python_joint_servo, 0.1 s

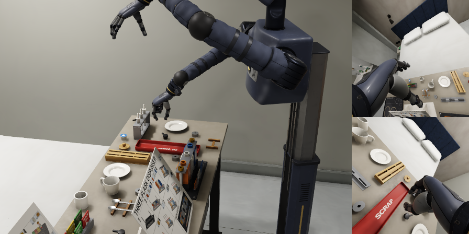R joints 4 64 -33 110 27 -50 52, 459 -366 175, -2 -1 -100, 100 -9 -2, 15, tips 15 25 124, 15 68 125, 6 44 74, -10 40 66, -21 39 60. L joints 119 -6 -84 56 -101 91 -119, 591 -109 676, 0 0 -100, -100 0 0, 96, tips 15 12 123, 21 -106 124, 4 -106 125, -13 -107 122, -28 -104 102. Torso joints 891. Base. Camera 625 1643 1183, -11 -89 -45, -99 13 -2
right.servo_j([0.076, 1.119, -0.568, 1.914, 0.465, -0.869, 0.900])
right.gripper.move(0.015)
right.move_thumb(0.015, 0.025, 0.124)
right.move_index(0.015, 0.068, 0.125)
right.move_middle(0.006, 0.044, 0.074)
right.move_ring(-0.010, 0.040, 0.066)
right.move_little(-0.021, 0.039, 0.060)
left.servo_j([2.071, -0.111, -1.465, 0.969, -1.760, 1.589, -2.070])
left.gripper.move(0.096)
left.move_thumb(0.015, 0.012, 0.123)
left.move_index(0.021, -0.106, 0.124)
left.move_middle(0.004, -0.106, 0.125)
left.move_ring(-0.013, -0.107, 0.122)
left.move_little(-0.028, -0.104, 0.102)
torso.move(0.891)
base.move(0.000, 0.000, 0.000)

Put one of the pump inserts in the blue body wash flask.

right.servo_j([0.245, 1.178, -0.683, 1.682, 0.818, -0.638, 0.487])
right.gripper.move(0.001)
right.move_thumb(0.016, 0.032, 0.122)
right.move_index(0.016, 0.060, 0.123)
right.move_middle(0.006, 0.044, 0.073)
right.move_ring(-0.010, 0.040, 0.065)
right.move_little(-0.021, 0.039, 0.059)
left.servo_j([2.071, -0.111, -1.464, 0.969, -1.759, 1.590, -2.071])
base.move(0.000, 0.000, -0.001)
